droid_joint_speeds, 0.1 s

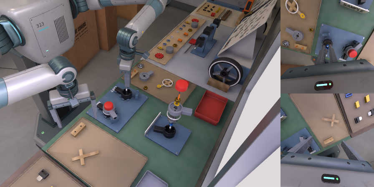R joints 106 51 -101 125 -81 86 -70, 488 -240 948, 0 0 -100, -60 -80 0, 128. L joints 103 27 -103 117 97 -79 113, 506 75 910, 0 1 -100, 42 -91 -1, 15. Torso joints 635. Base. Camera 941 -518 1642, -35 58 -74, 83 55 4

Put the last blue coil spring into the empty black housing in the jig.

[0.00, 0.00, 0.00, 0.00, 0.00, 0.00, 0.00, 0.00, 0.00, 0.00, 0.00, 0.00, 0.00, 0.00, 0.00, 0.91, 0.000, 0.000, 0.000, 0.00]
